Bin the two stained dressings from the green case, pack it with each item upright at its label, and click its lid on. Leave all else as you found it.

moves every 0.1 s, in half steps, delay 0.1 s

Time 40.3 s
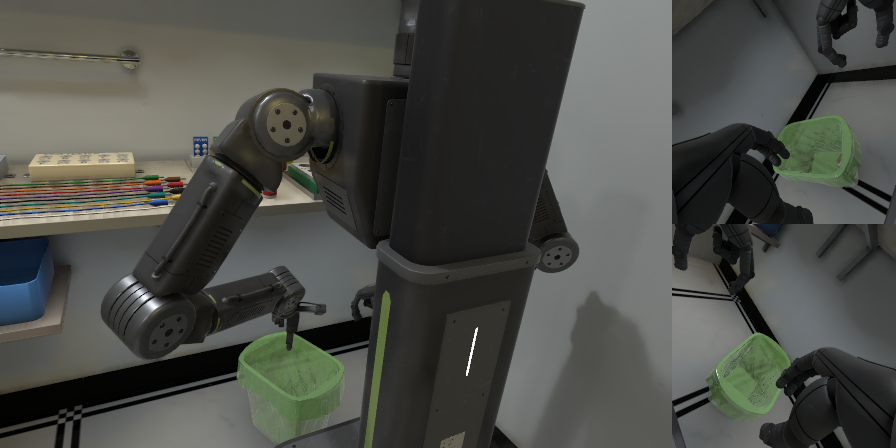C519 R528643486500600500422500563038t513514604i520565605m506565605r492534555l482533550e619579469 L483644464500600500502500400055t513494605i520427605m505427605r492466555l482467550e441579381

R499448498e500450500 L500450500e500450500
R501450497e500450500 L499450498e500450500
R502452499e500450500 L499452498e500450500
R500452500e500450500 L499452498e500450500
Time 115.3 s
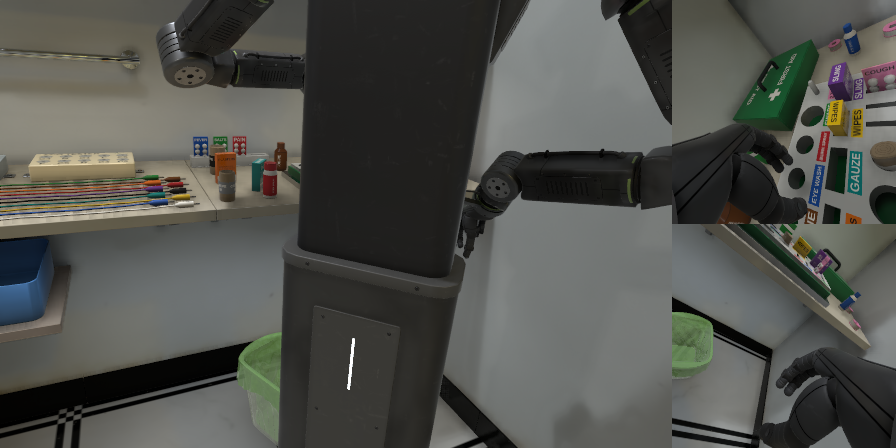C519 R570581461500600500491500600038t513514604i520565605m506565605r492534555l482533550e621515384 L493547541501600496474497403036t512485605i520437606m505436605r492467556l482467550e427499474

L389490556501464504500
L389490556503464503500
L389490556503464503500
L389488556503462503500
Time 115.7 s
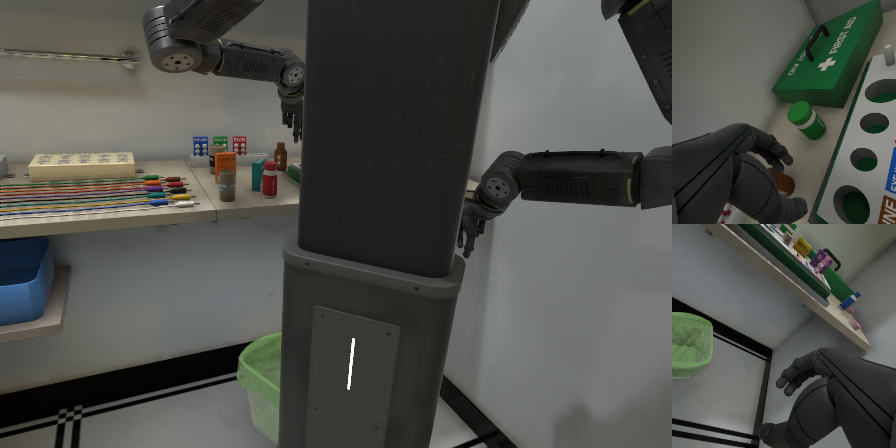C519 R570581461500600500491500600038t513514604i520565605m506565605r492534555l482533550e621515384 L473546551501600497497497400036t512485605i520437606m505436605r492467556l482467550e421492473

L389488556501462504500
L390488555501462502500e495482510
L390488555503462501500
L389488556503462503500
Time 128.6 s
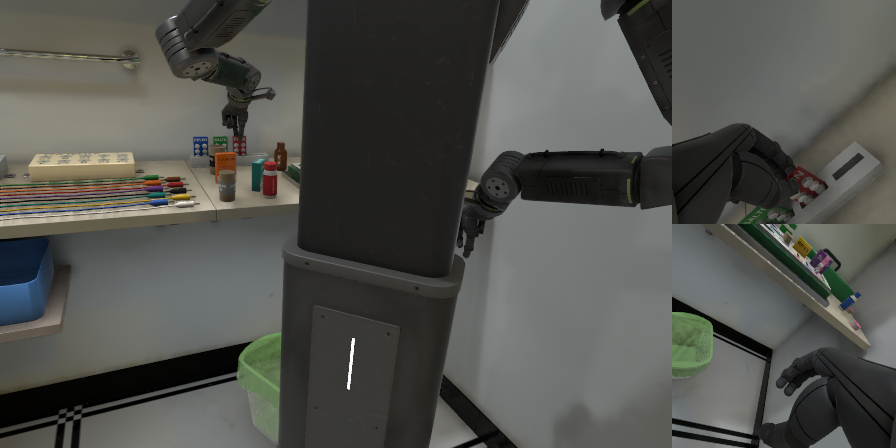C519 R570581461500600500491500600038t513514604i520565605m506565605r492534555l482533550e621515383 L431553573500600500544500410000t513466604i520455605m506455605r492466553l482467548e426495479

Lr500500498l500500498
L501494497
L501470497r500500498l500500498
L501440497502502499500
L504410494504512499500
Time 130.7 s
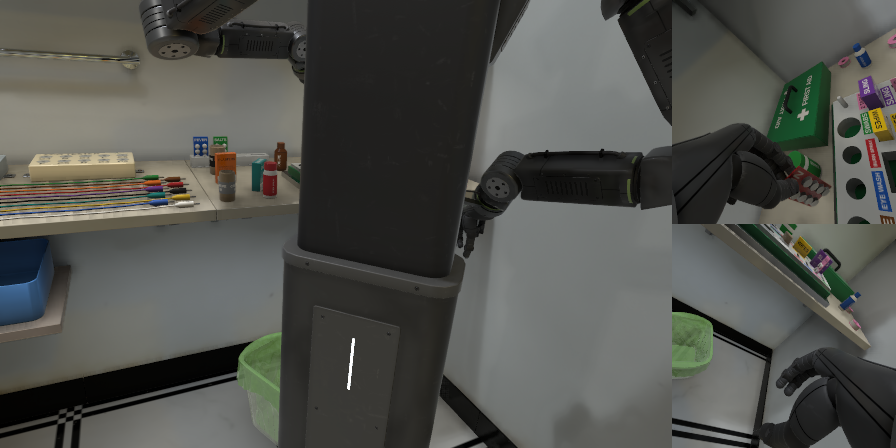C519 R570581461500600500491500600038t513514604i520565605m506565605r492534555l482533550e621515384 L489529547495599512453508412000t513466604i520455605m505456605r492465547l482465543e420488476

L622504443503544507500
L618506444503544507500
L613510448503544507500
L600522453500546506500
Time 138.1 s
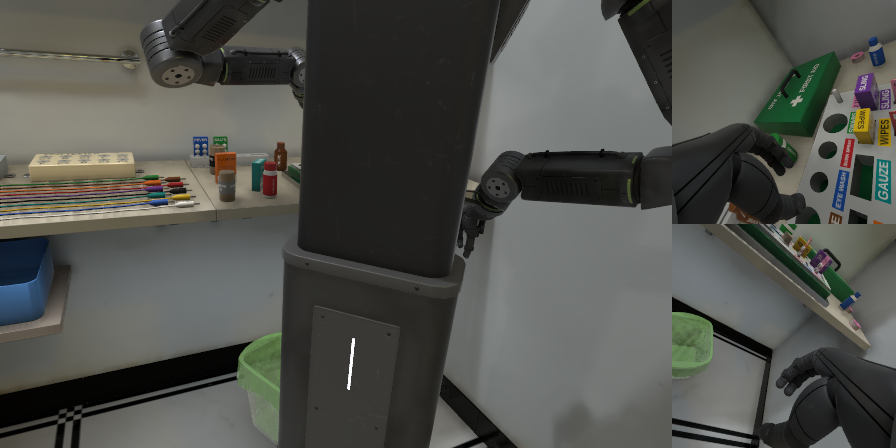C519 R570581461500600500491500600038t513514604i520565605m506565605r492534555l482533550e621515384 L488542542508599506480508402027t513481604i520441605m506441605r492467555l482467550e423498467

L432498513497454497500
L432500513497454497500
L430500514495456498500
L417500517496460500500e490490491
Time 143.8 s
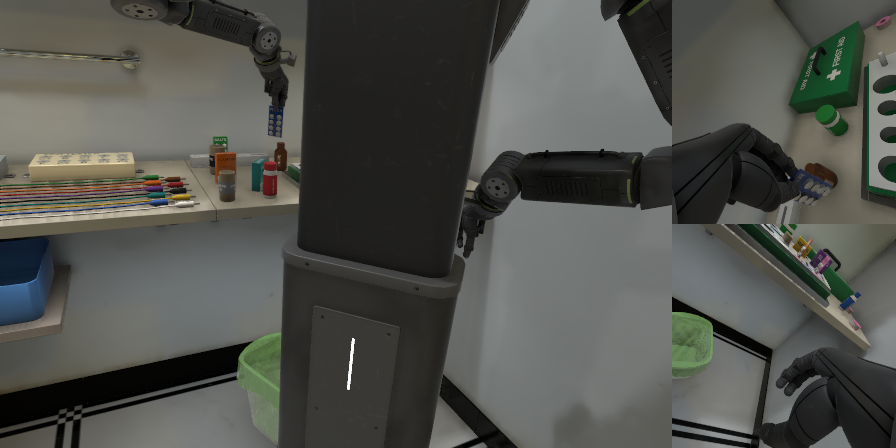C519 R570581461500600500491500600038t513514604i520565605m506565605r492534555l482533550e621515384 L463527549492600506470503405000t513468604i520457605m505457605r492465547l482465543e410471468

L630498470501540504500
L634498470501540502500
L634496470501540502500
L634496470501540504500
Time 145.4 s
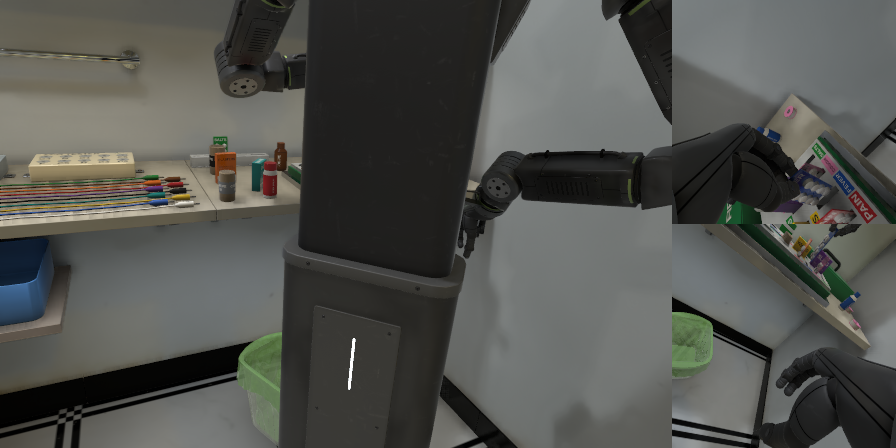C519 R570581460500600500491500600038t513514604i520565605m506565605r492534555l482533550e621515383 L536541534492599515410499456000t513468604i520457605m505457605r491464547l482465543e448503492

hold
hold
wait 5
L499500498501502502500
L503502501502504506500
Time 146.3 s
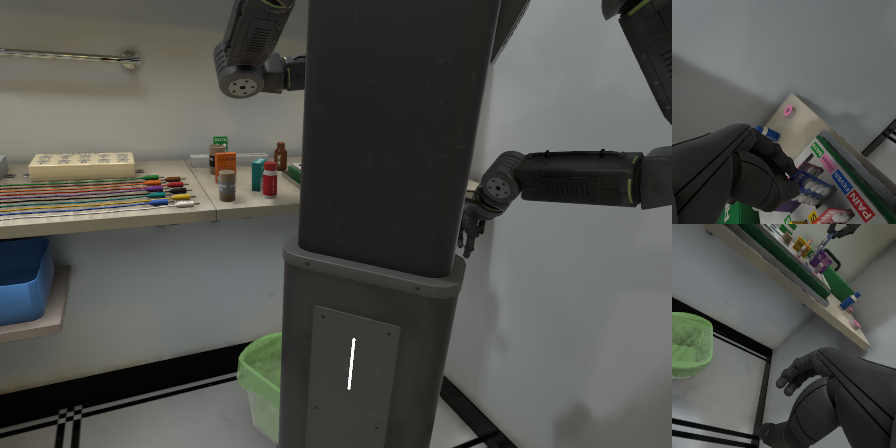C519 R570581460500600500491500600038t513514604i520565605m506565605r492534555l482533550e621515383 L535542534492599515410499456000t513468604i520457605m505457605r491464547l482465543e448503492

L503504501503506507500
L503506501
L499508498t502489496
L499508498
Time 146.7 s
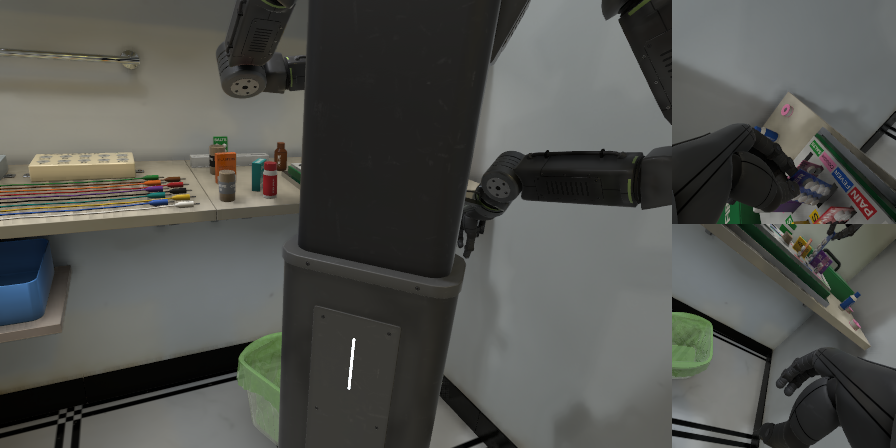C519 R570581460500600500491500600038t513514604i520565605m506565605r492534555l482533550e621515383 L536542534489598516409497458000t513468604i520457605m505457605r491464547l482465543e449503492

L500506496
L502504495
L502506495
L498500501
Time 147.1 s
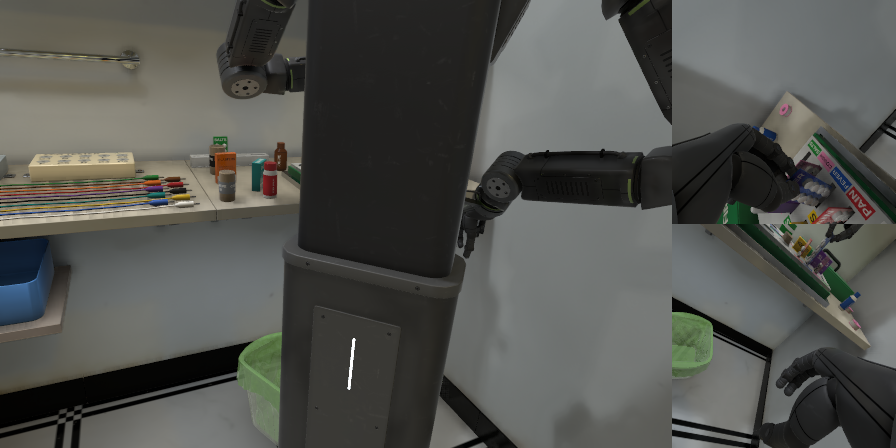C519 R570581460500600500491500600038t513514604i520565605m506565605r492534555l482533550e621515383 L536543534489598516409497459000t513468604i520457605m505458605r491464547l482465543e450503492

hold
hold
hold
hold
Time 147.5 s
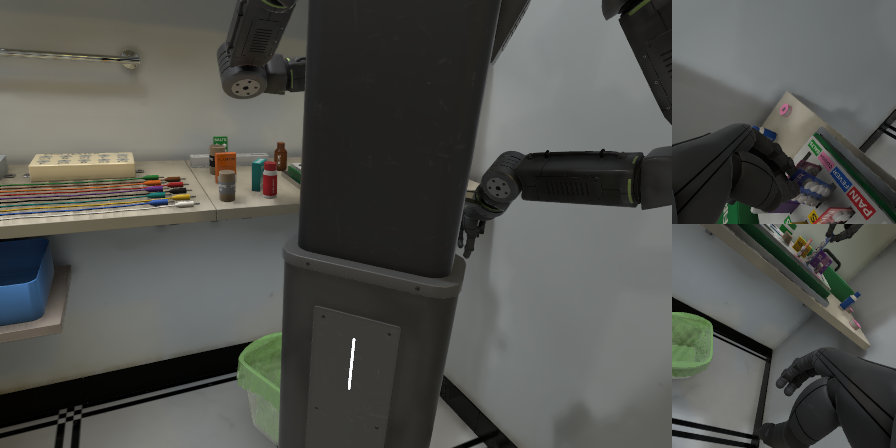C519 R570581461500600500491500600038t513514604i520565605m506565605r492534555l482533550e621515383 L536543534489598516409497459000t513468604i520457605m505458605r491464547l482465543e450503492

hold
L499492498
L499488498
L499488498
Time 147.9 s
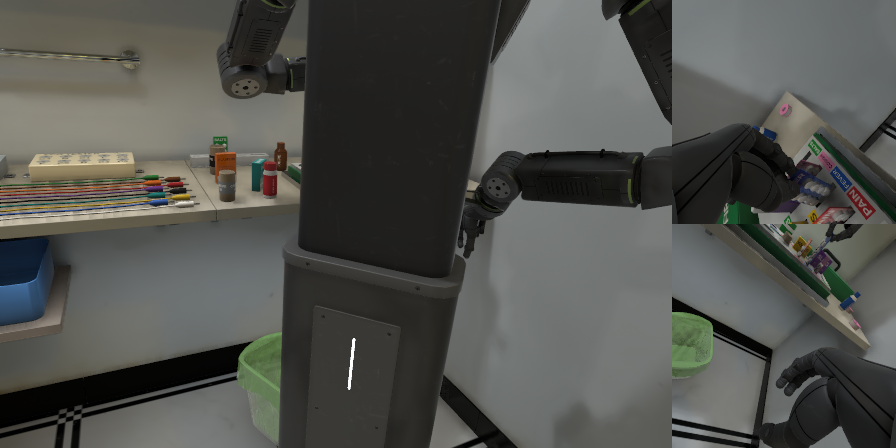C519 R570581460500600500491500600038t513514604i520565605m506565605r492534555l482533550e621515383 L536543534489598516409497459000t513468604i520457605m505458605r491464547l482465543e450503492

L499492498
hold
hold
hold
hold
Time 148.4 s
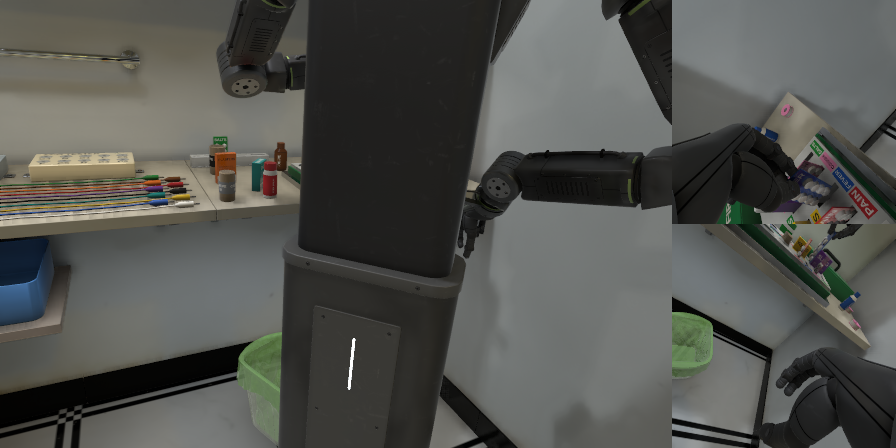C519 R570581460500600500491500600038t513514604i520565605m506565605r492534555l482533550e621515383 L536542534489598516409497459000t513468604i520457605m505458605r491464547l482465543e449503493

L501500497499500498500
L501502497
L501504497
L499506498
L499508498
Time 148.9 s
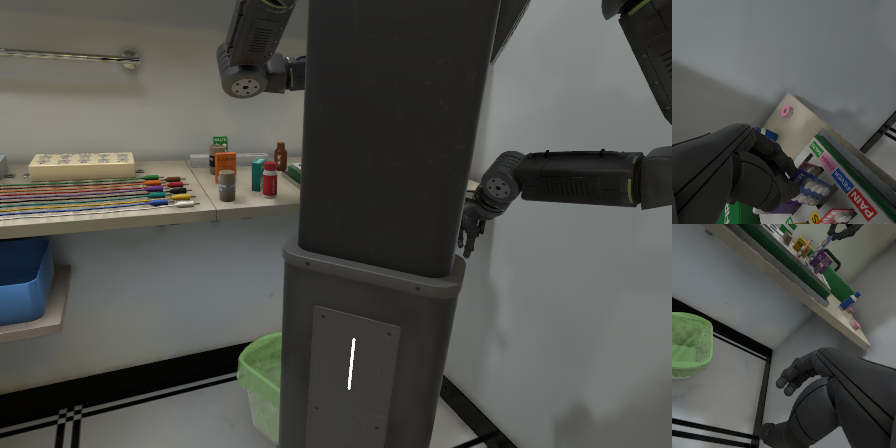C519 R570581460500600500491500600038t513514604i520565605m506565605r492534555l482533550e621515383 L536542534490598516409497459000t513468604i520457605m505458605r491464547l482465543e449503492

L499506498
L501506497
L502504495
L502504495
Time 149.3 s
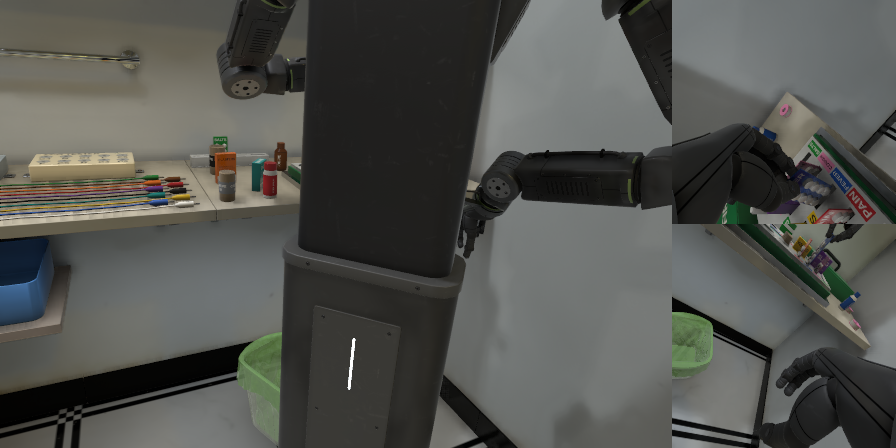C519 R570581460500600500491500600038t513514604i520565605m506565605r492534555l482533550e621515383 L536544534490598516409497459000t513468604i520457605m505458605r491464547l482465543e450504492

L502504495
L499506498497502499500
L499508503495502498500
L496506506492500495500
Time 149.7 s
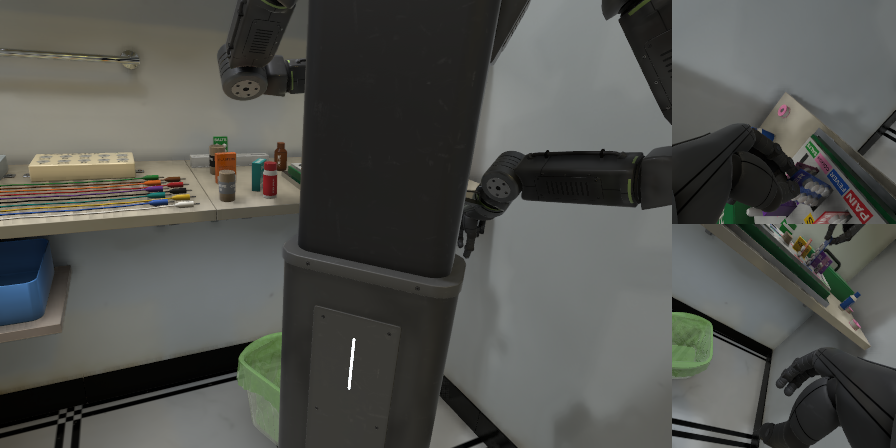C519 R570581460500600500491500600038t513514604i520565605m506565605r492534555l482533550e621515383 L537545534490598515409497459000t513468604i521457605m505458605r491464547l482465543e450504492

L495506508491500493500
L495506508489500494500
L495506508489500494500
L495506508487500494500
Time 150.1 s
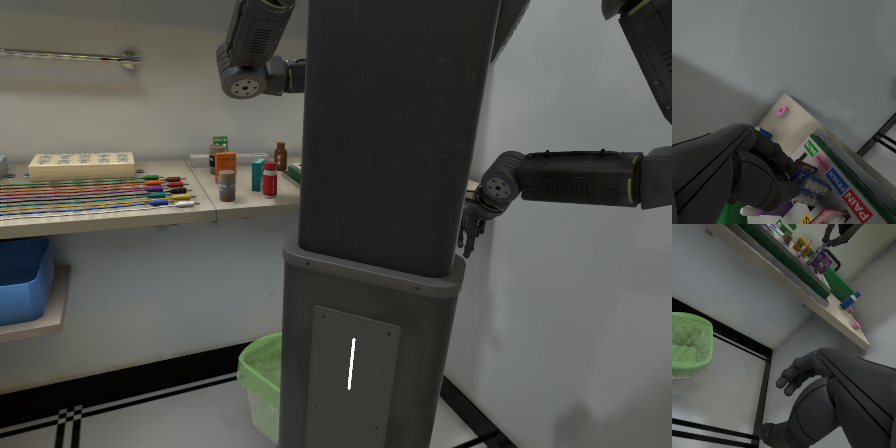C519 R570581460500600500491500600038t513514604i520565605m506565605r492534555l482533550e621515383 L536546535494599509409498459000t513468604i521457605m505458605r491464547l482465543e449503492

L495506508489500494500t501489496
L494508507490500495500
L495510504492500497500
L498512501
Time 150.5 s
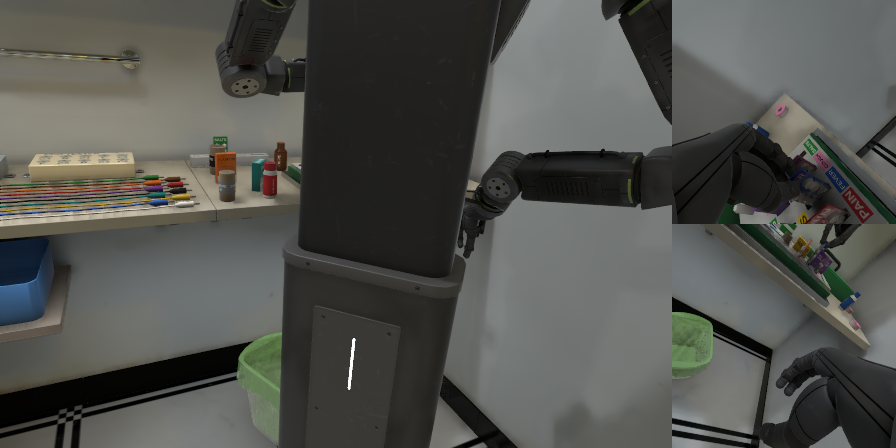C519 R570581460500600500491500600038t513514604i520565605m506565605r492534555l482533550e621515383 L535548537497600502409498460000t513468604i521457605m505458605r491464547l482465543e449503492

L499512498
L499512498
L499510498
L499510498
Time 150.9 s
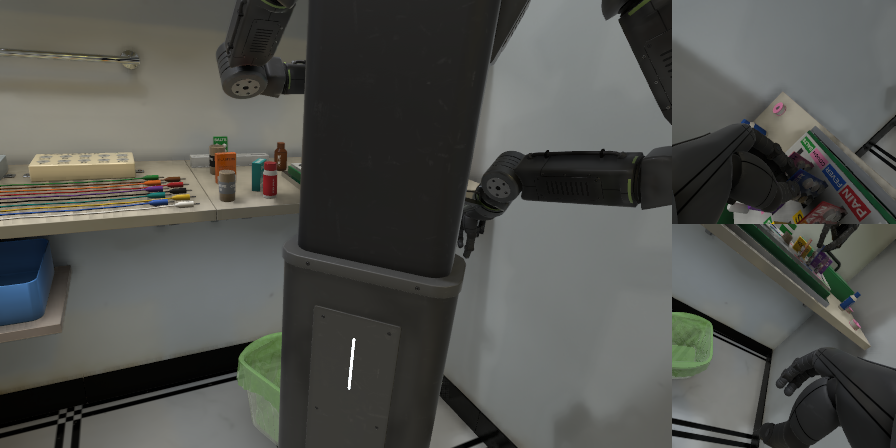C519 R570581460500600500491500600038t513514604i520565605m506565605r492534555l482533550e621515383 L535550537498600501409498460000t513468604i521457605m505458605r491464547l482465543e449503492

L499512498
L499512498
L499510498
L499506498
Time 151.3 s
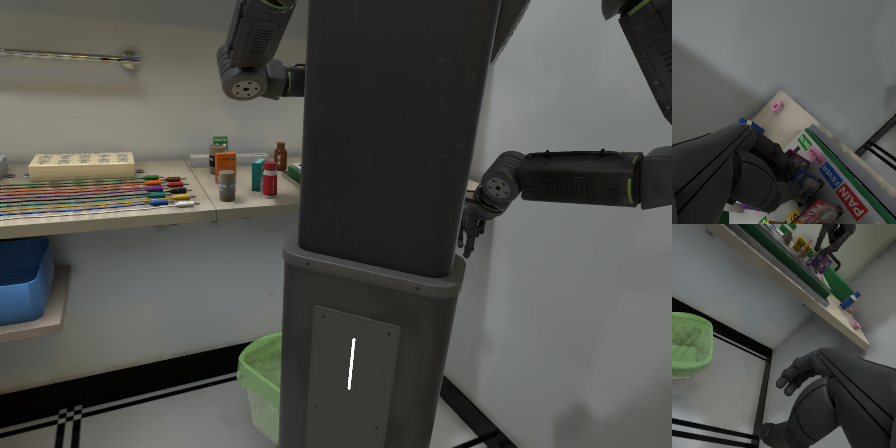C519 R570581460500600500491500600038t513514604i520565605m506565605r492534555l482533550e621515383 L535552537498600501409498460000t513468604i521457605m505458605r491464547l482465543e450504492

hold
L499498498
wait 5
Lt500492497i498503499m500504498
Lt500498499i500501499m500501499
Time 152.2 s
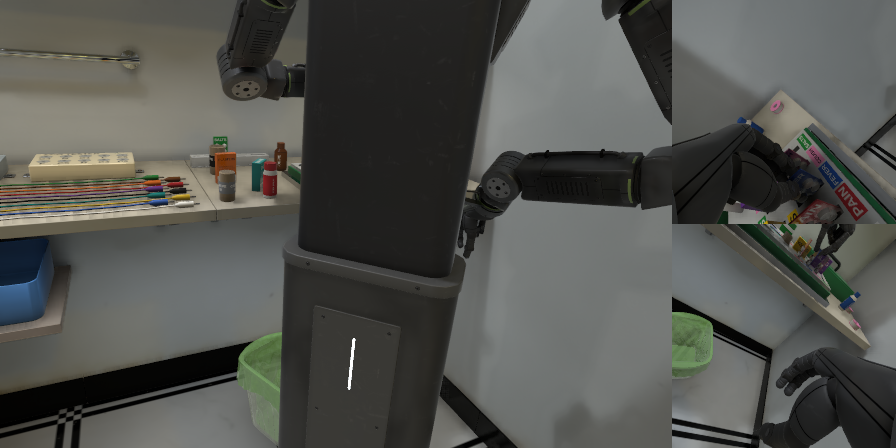C519 R570581460500600500491500600038t513514604i520565605m506565605r492534555l482533550e621515383 L535553537498600501409498460000t513468604i520457605m505458605r491464547l482465543e450504492

Lt500501500i500499500m500499500
Lt500501500i501499500m500499500
Lt500502500i500498500m500498500
Lt500502500i500497500m500497500
Lt500502500
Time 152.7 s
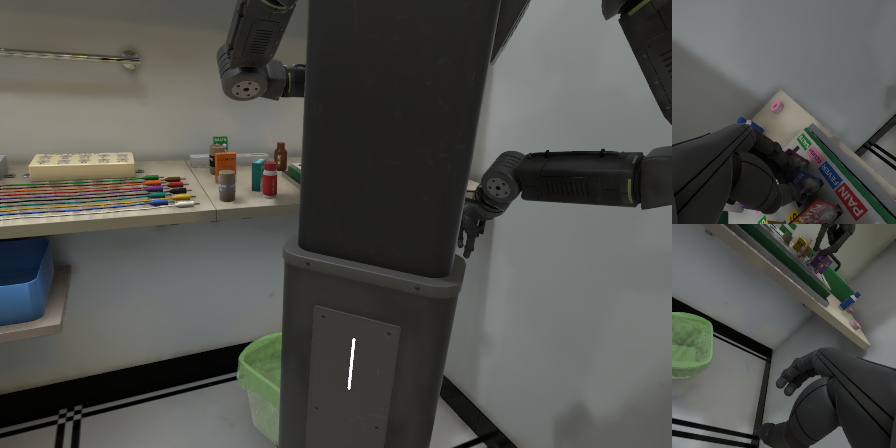C519 R570581460500600500491500600038t513514604i520565605m506565605r492534555l482533550e621515383 L535553537498600501409498460002t513470604i521455605m506456605r491464547l482465543e450504492

Li500496500m500495500r500501502l500500501
Lt500499500r500502505l500500503
Lt500499500r500500504l500501503
Lr500500503l501502505
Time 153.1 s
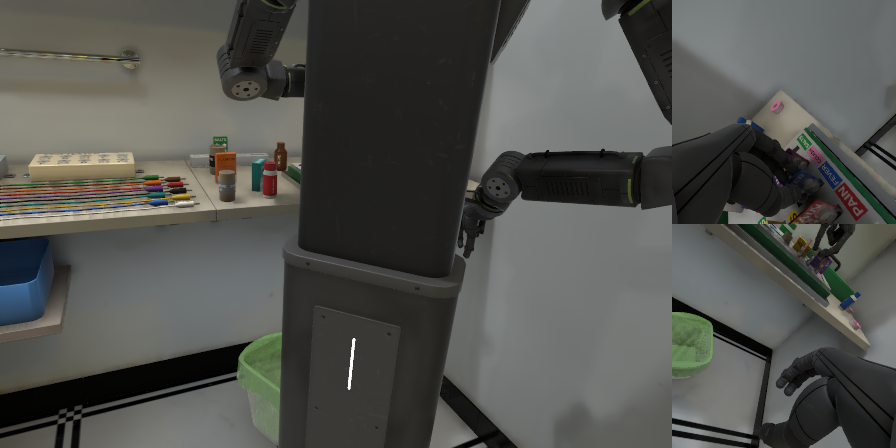C519 R570581460500600500491500600038t513514604i520565605m506565605r492534555l482533550e621515383 L535553537498600501409498460008t512472604i521451605m506451605r491465549l481465544e450504492

Li499499501r500500502l500501503
L499494498
L499472498499496498500r500500502l500500501
L496452500499490496500
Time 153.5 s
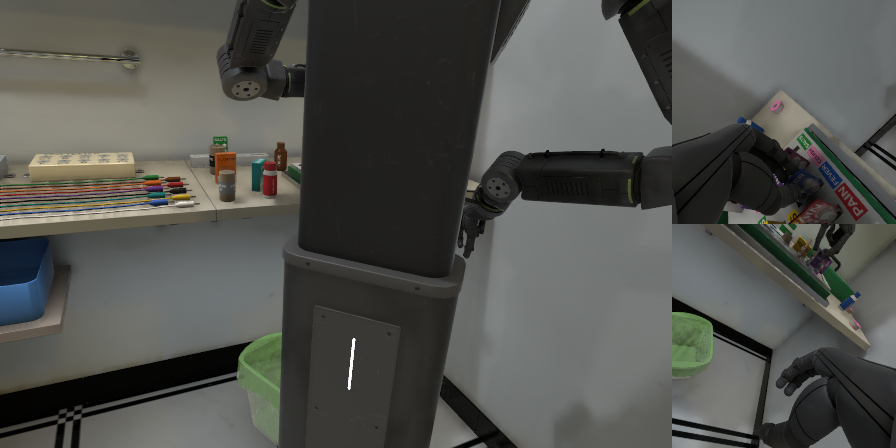C519 R570581460500600500491500600038t513514604i520565605m506565605r492534555l482533550e621515383 L535552537498600501409498460009t512471604i520450605m506450605r491466553l481466548e450504492

L485446506498478494500r500500502
L469454510496468491500l501500501
L451472517496460489500
L438486522495458487500
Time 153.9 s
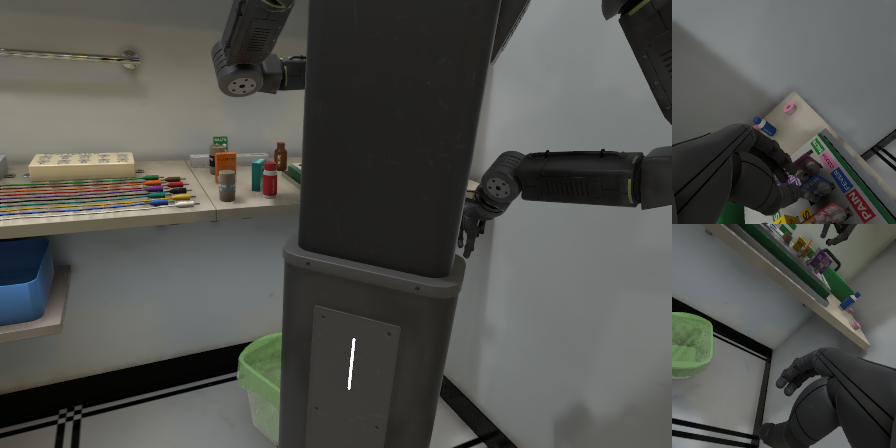C519 R570581460500600500491500600038t513514604i520565605m506565605r492534555l482533550e621515383 L533544538501600499414500450009t512471604i520450606m506450605r491466555l482467549e446502491

L429498527498458488500l500501501
L425502527498458488500
L425502527498458488500
L426500526495458487500
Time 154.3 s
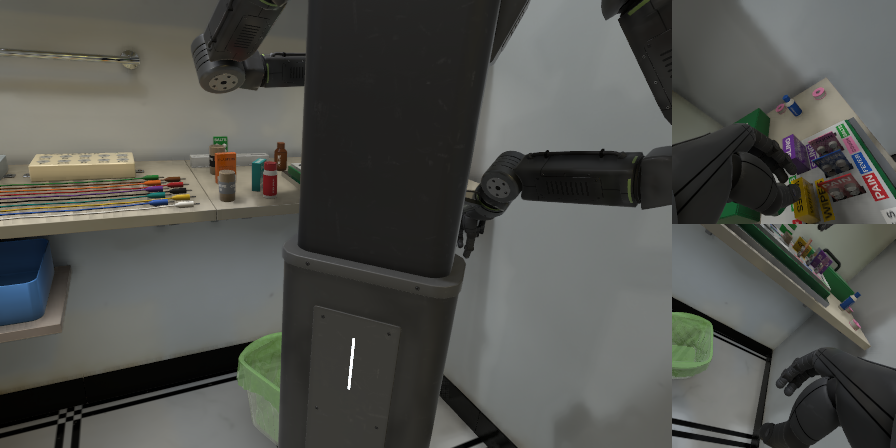C519 R570581460500600500491500600038t513514604i520565605m506565605r492534555l482533550e621515383 L521543542509600498430505429009t512471604i520450606m506450605r491466555l482467550e438501486

L426500526495456487500
L426500526496456489500
L425500527496458489500
L426500526496458489500
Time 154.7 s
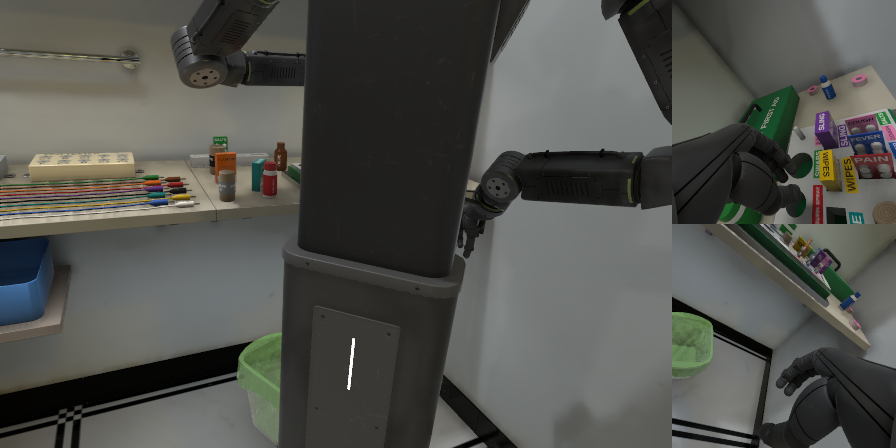C519 R570581460500600500491500600038t513514604i520565605m506565605r492534555l482533550e621515383 L508543547517598499452508413009t512471604i520450606m506450605r491466555l482468550e431499480

L425502527498458488500
L426502526498456488500
L426502526496456489500
L426500526496458489500
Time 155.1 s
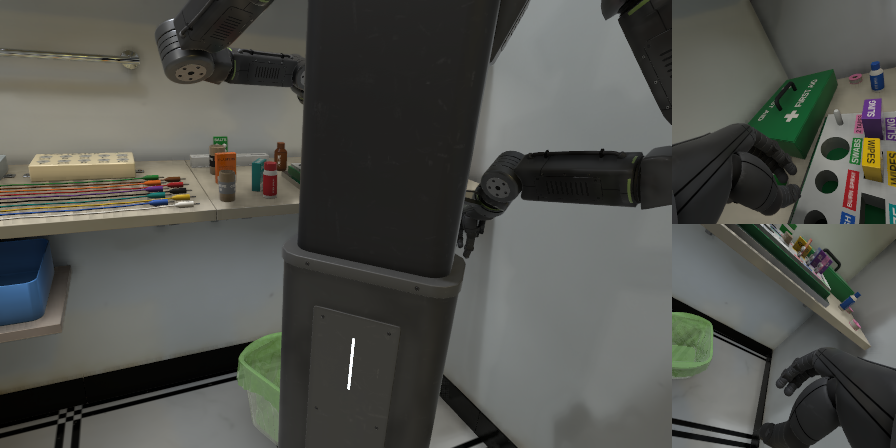C519 R570581461500600500491500600038t513514604i520565605m506565605r492534555l482533550e621515384 L495543552525597502477508403009t512471604i520450606m506450605r491466555l482468550e426497475

L426500526496458489500
L428500525498458488500
L428502525498456488500
L428502523496456489500
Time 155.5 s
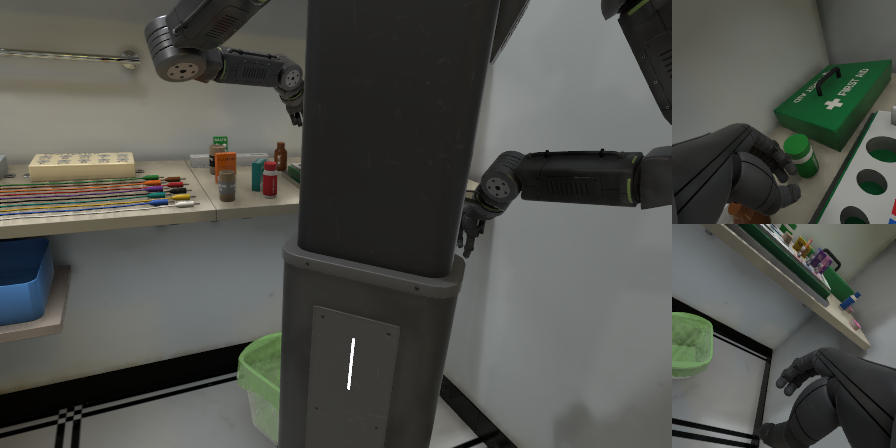C519 R570581461500600500491500600038t513514604i520565605m506565605r492534555l482533550e621515384 L482544557531595507503506400009t512471604i520450606m506450605r491466555l482468550e423496471

L428500523496458489500e496500489
L428500523496458491500e497500493
L432500524496460491500
L443500520497466493500
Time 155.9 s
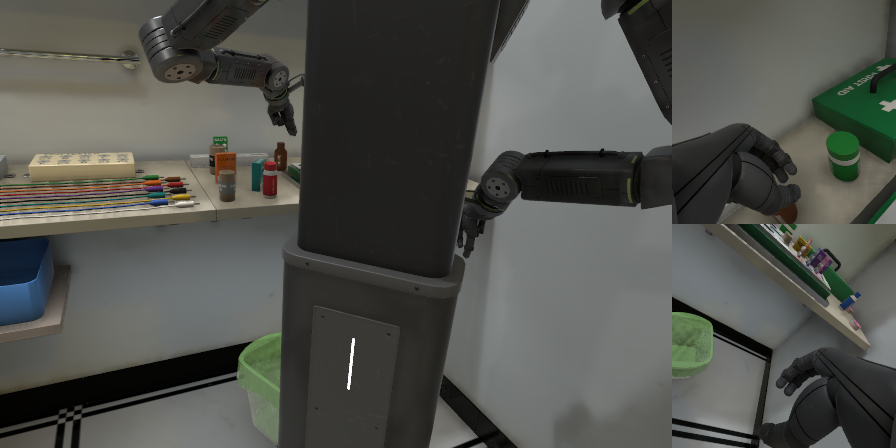C519 R570581461500600500491500600038t513514604i520565605m506565605r492534555l482533550e621515384 L469544562536593513530502405009t512471604i520450606m506450605r491466555l482468550e422496469

L464500512498478494500
hold
hold
hold
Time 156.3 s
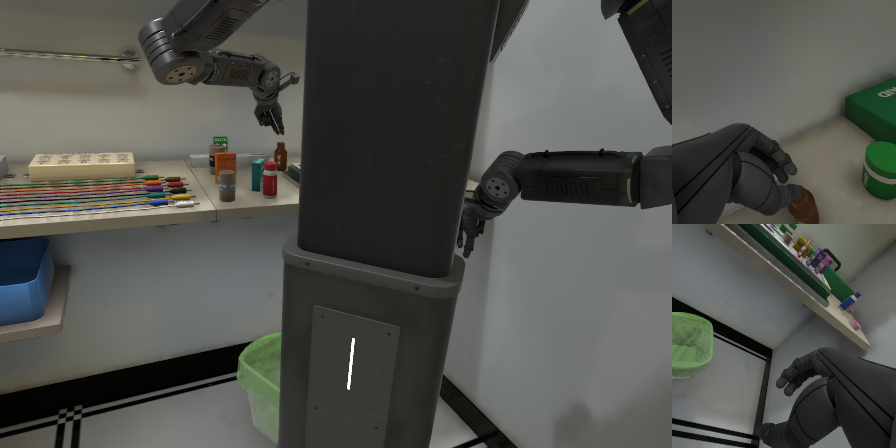C519 R570581461500600500491500600038t513514604i520565605m506565605r492534555l482533550e621515384 L461544565537591517544499410009t512471604i520450606m506450605r491466555l482468550e423497468

hold
hold
hold
L503496497
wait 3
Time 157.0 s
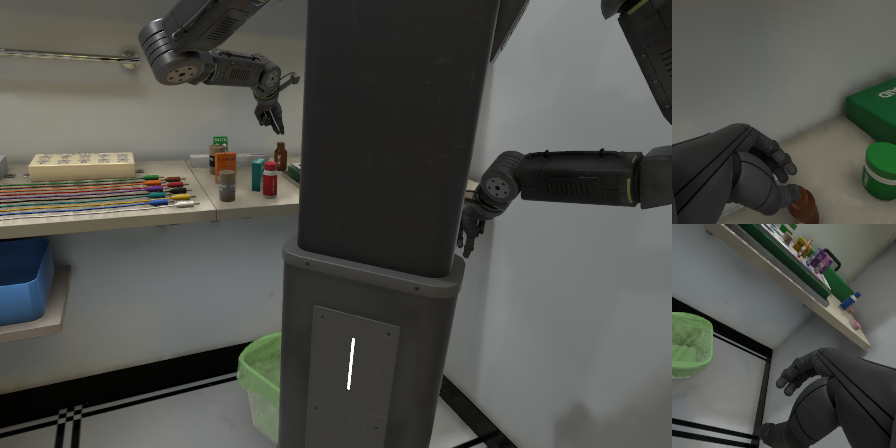C519 R570581461500600500491500600038t513514604i520565605m506565605r492534555l482533550e621515384 L461544565537591517544499410009t512471604i520450606m506450605r491466555l482468550e423497468

Lt500504500i500497500m500496500
Lt500509500i500491500m500491500
Lt500512500i500488500m500488500
hold
hold
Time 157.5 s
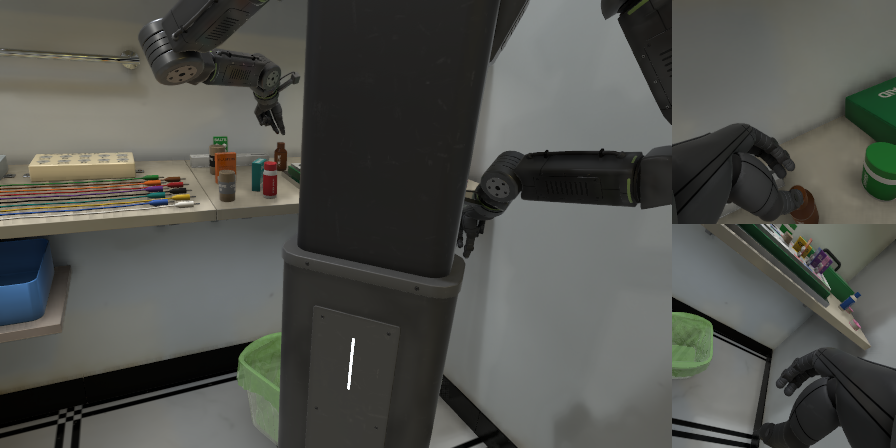C519 R570581461500600500491500600038t513514604i520565605m506565605r492534555l482533550e621515384 L461544565537591517544499410024t512479604i520442606m506442605r491466555l482468550e423497468

hold
hold
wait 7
L501502497
L502520499
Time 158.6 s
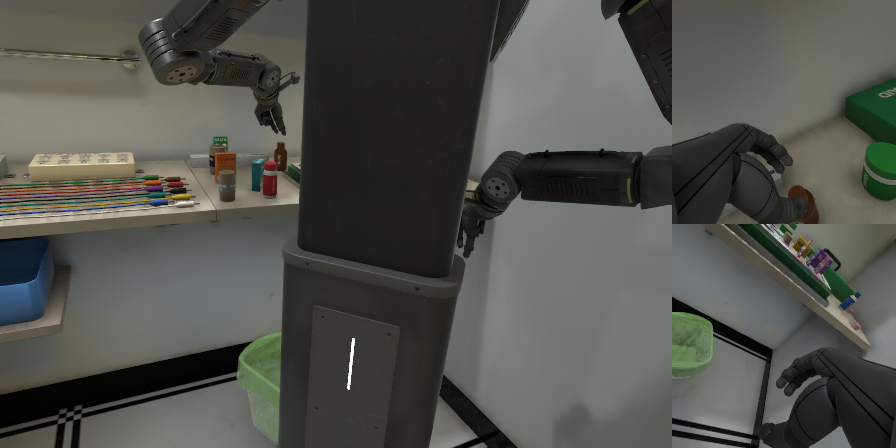C519 R570581461500600500491500600038t513514604i520565605m506565605r492534555l482533550e621515384 L461544565537591517544499410034t512484604i520437606m506437605r491466555l482468550e423497468

L502538499503500501500
L501550497
L501550497
L503534497
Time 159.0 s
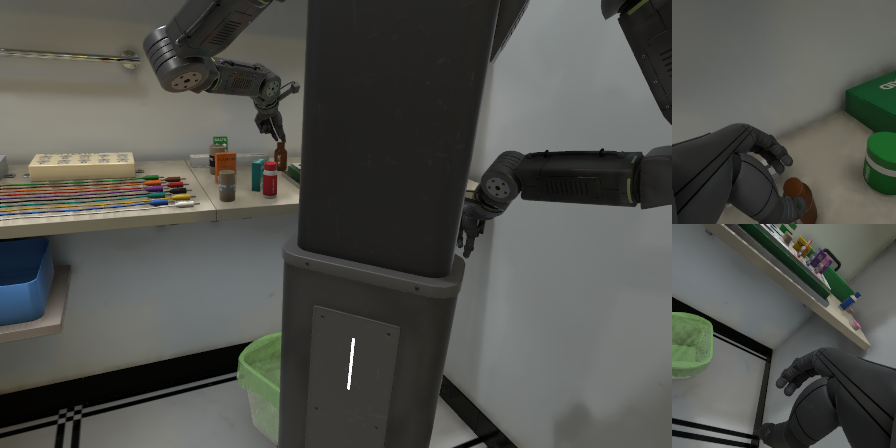C519 R570581461500600500491500600038t513514604i520565605m506565605r492534555l482533550e621515384 L462551565537591518544500410034t512484604i520437606m506437605r491466555l482468550e425500468

L501514497
hold
hold
hold
Lt500497501i500504500m500503500
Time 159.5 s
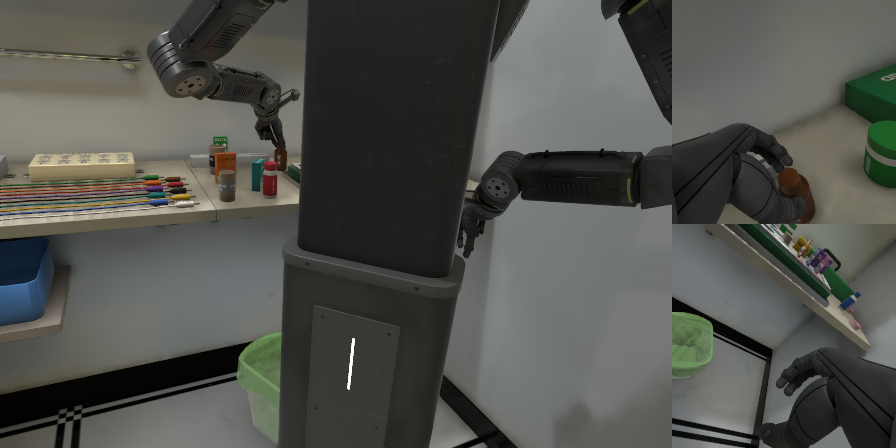C519 R570581461500600500491500600038t513514604i520565605m506565605r492534555l482533550e621515384 L462554565536591518544500410034t512484604i520437606m506437605r491466555l482468550e426503467

Lt500491501i500510500m500509500
Lt500488500i500513500m500512500
Lt500494500i500503500m500504500
Lt501493498i500504499m499503499l500500499
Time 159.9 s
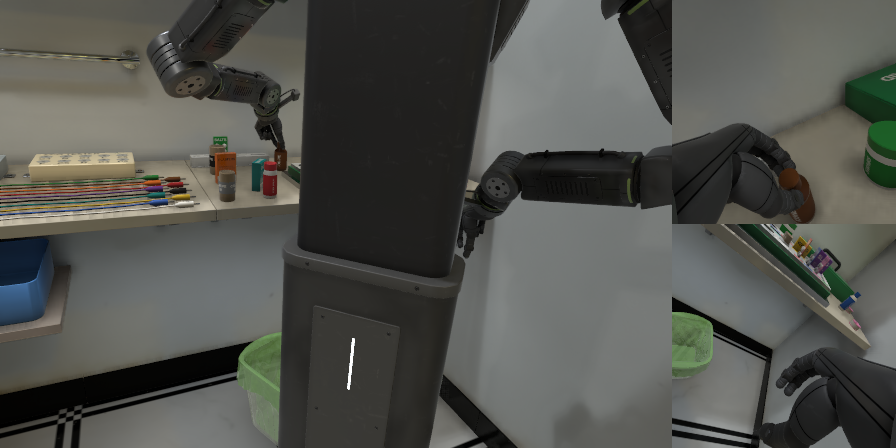C519 R570581461500600500491500600038t513514604i520565605m506565605r492534555l482533550e621515384 L462554565536591518544500410018t512476605i520447606m506446606r491466555l482468550e426503467

Lt501489497i499505498m499504498r500500497l501500498
Lt501488496i499507497m500506497
Ll501499498
L501498497t501488497i499507498m500506498r500500498l501500498
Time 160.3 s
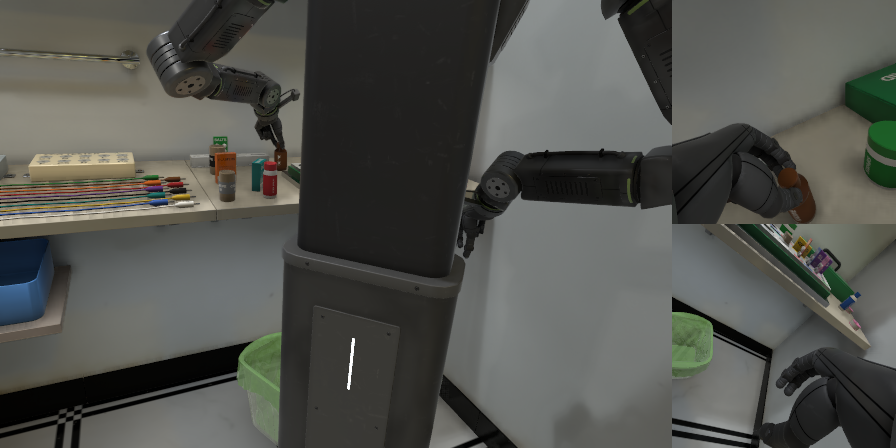C519 R570581461500600500491500600038t513514604i520565605m506565605r492534555l482533550e621515384 L462554565536591518544500410016t512475604i520447605m505446605r491466553l482467548e426503467

Lr500500498l501500498
Lr500500498l500500498
hold
Lt501488496r500500498l500500498
hold
L501494497
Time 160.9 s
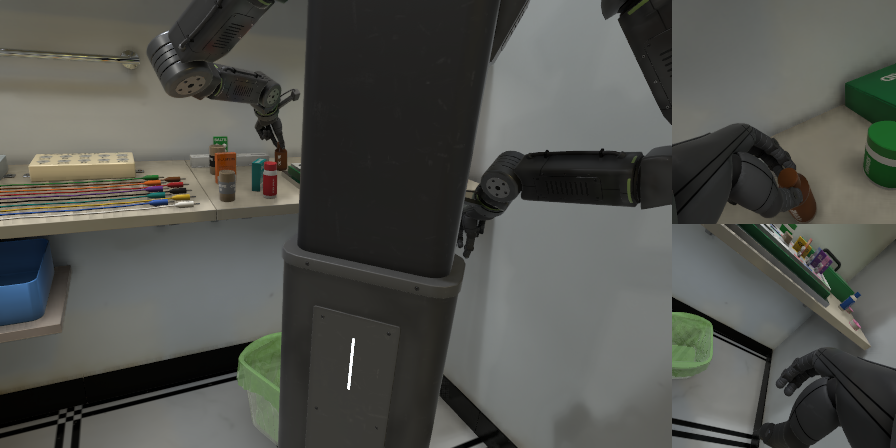C519 R570581461500600500491500600038t513514604i520565605m506565605r492534555l482533550e621515384 L462554565536591518544500410016t512475605i520447605m505446605r492466550l482467545e426503467

L503474497r500499498l500499499
L507450491
L520430473
L535426452
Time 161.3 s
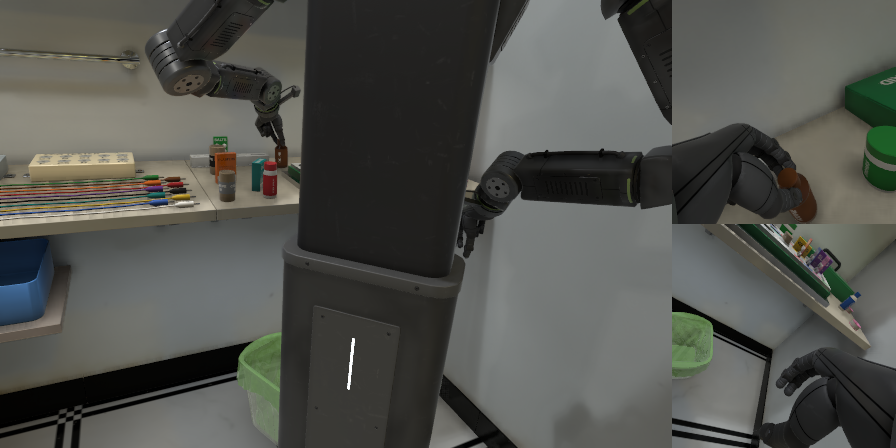C519 R570581461500600500491500600038t513514604i520565605m506565605r492534555l482533550e621515384 L462551565536591518544500410016t512475604i520447605m505446605r492465548l482466544e425501467

L553440432e478484476
L566458421r500499499l500499499
L572474414
L568484416
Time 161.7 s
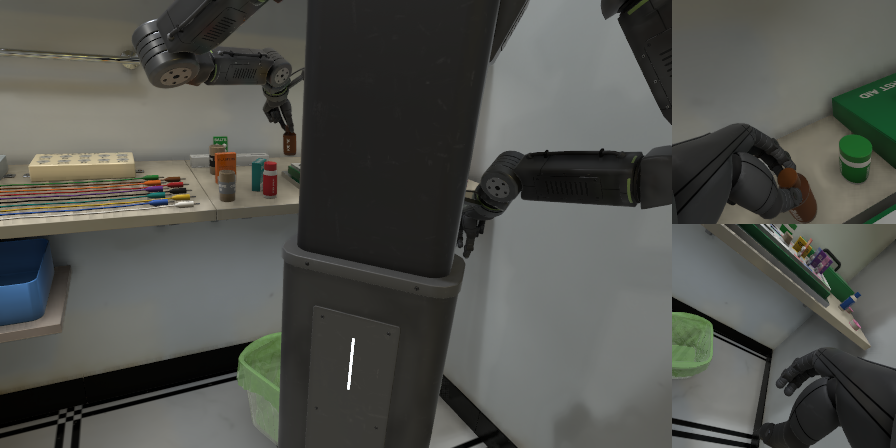C519 R570581460500600500491500600038t513514604i520565605m506565605r492534555l482533550e621515384 L470540555536591519545501410016t512475604i520447605m505446605r492465548l482466544e422499463

L553506432
L538524453
L520526475
hold
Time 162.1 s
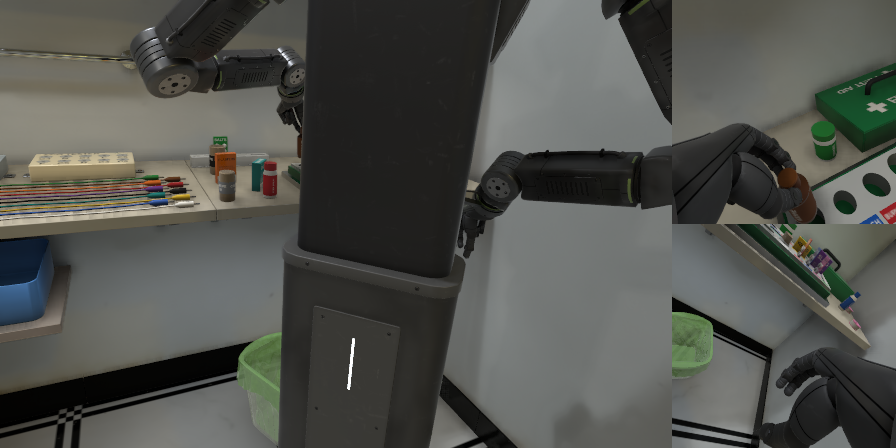C519 R570581460500600500491500600038t513514604i520565605m506565605r492534555l482533550e621515384 L480540543536591519545501411016t512475604i520447605m505446605r492464547l482465543e423503458

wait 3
L501498497
hold
L502500499499502503500
L504502499498500507500
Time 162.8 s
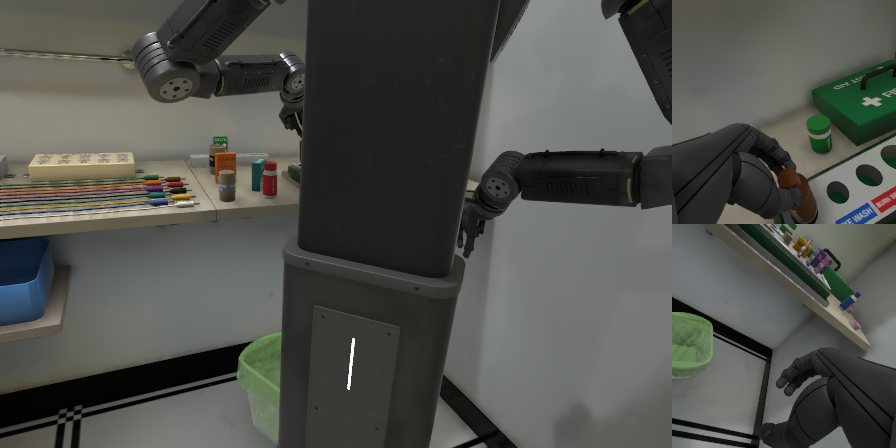C519 R570581460500600500491500600038t513514604i520565605m506565605r492534555l482533550e621515384 L481542542536591518544500410016t512475604i520447605m505446605r492464547l482465543e424504457

L504502500497500510500
hold
L502502499
L499506498
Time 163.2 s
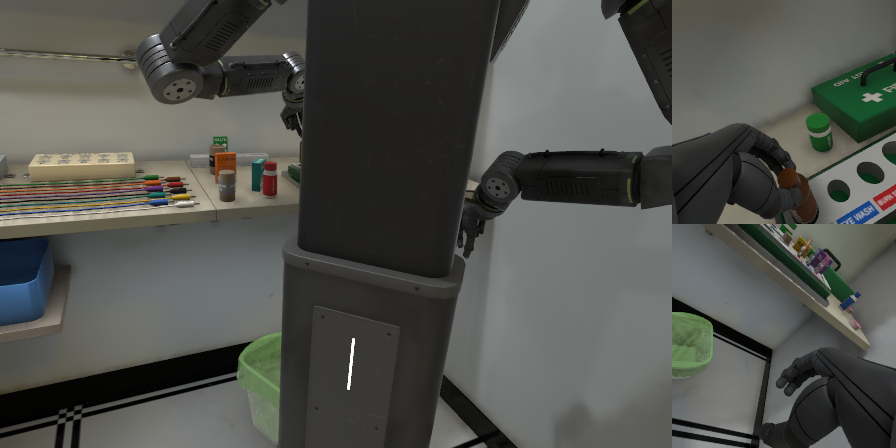C519 R570581461500600500491500600038t513514604i520565605m506565605r492534555l482533550e621515384 L482543542532593517544501410016t512475604i520447605m505446605r492464547l482465543e425505459

L499510496
L499512496
L501512497
L502510499
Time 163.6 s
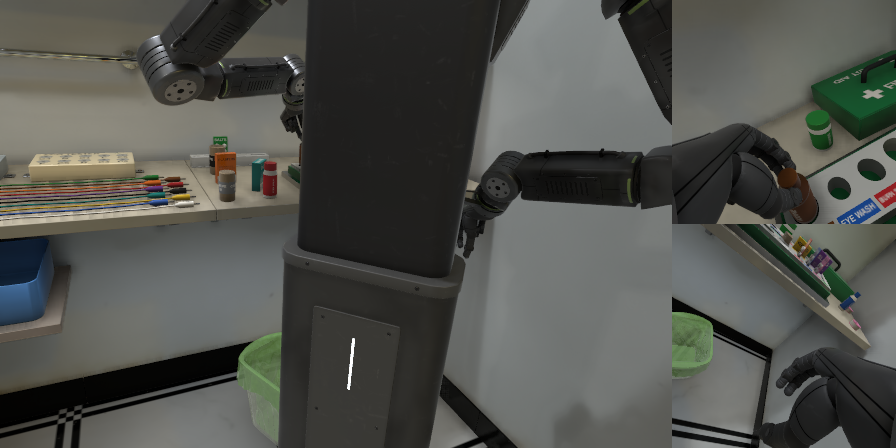C519 R570581460500600500491500600038t513514604i520565605m506565605r492534555l482533550e621515384 L482545542532593517544501410016t512475604i520447605m505446605r492464547l482465543e425505458

L502510499
L499512498
L499512498
L501512497
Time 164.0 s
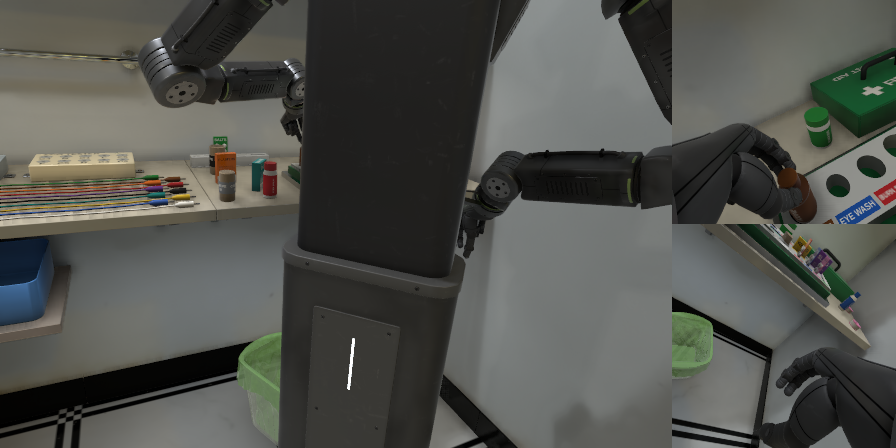C519 R570581461500600500491500600038t513514604i520565605m506565605r492534555l482533550e621515384 L482547542532593517544501410016t512475604i520447605m505446605r492464547l482465543e426506458

L501510497
L501512497e498500501
L499512498
L499512498
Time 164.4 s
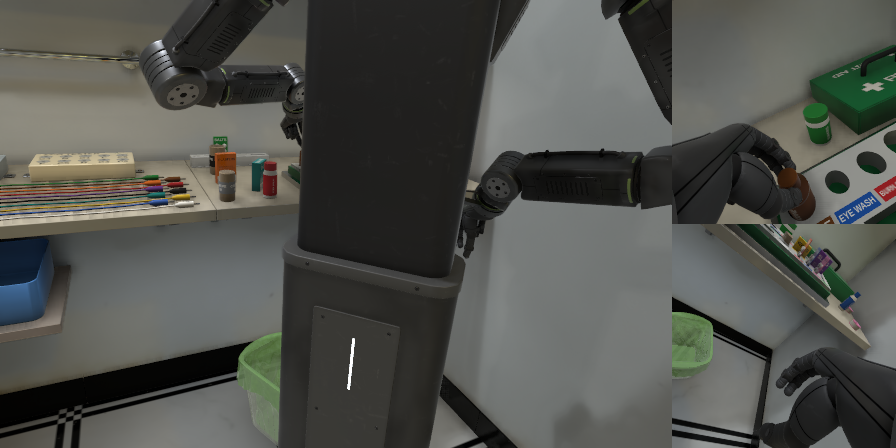C519 R570581460500600500491500600038t513514604i520565605m506565605r492534555l482533550e621515384 L482549542532593517544501410016t512475604i520447605m505446605r492464547l482465543e427507457

L499510498
L501510497
L501512497
L501512497
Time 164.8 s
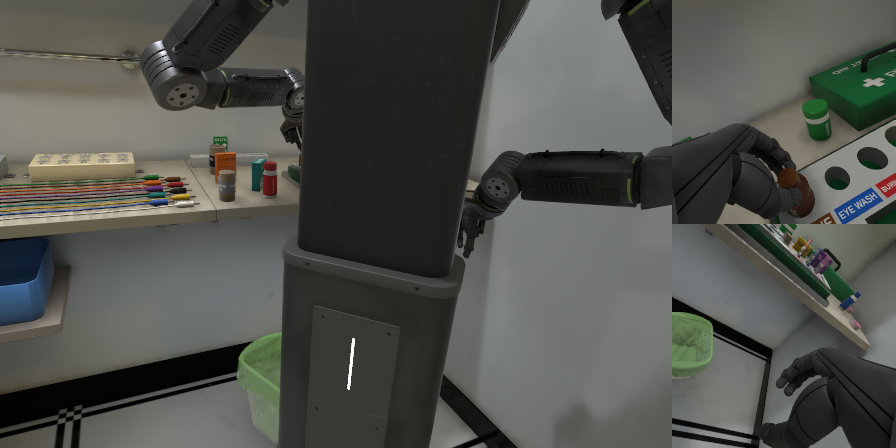C519 R570581461500600500491500600038t513514604i520565605m506565605r492534555l482533550e621515384 L482552542532593517544501410016t512475604i520447605m505446605r492464547l482465543e427507457

L499510498
hold
L499498498
hold
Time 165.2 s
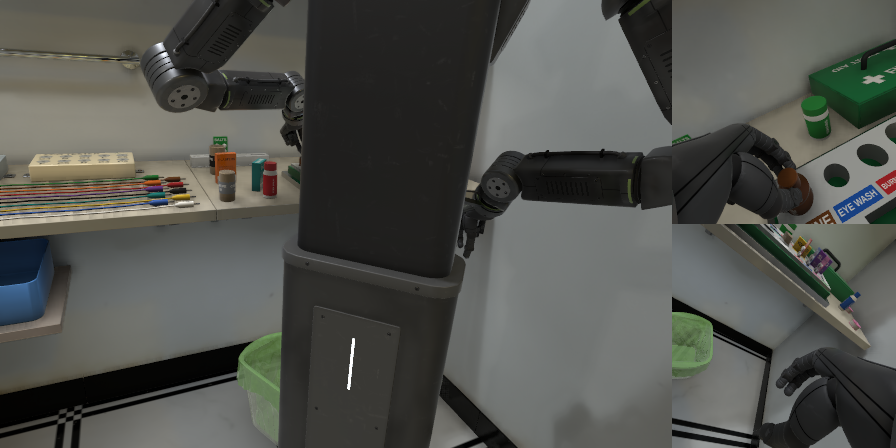C519 R570581460500600500491500600038t513514604i520565605m506565605r492534555l482533550e621515384 L482553542532593517544501410016t512475604i520447605m505446605r492464547l482465543e427508457

hold
hold
hold
hold
Lt501491498
